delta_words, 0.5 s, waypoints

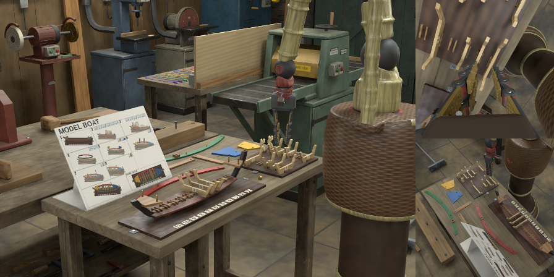R 290 697 2275, -1 100 -1, 98 0 -21, 26. Camera 828, 0 29 96, 100 0 0

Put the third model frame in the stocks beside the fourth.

R right 113 down 50 away 102 cw 25
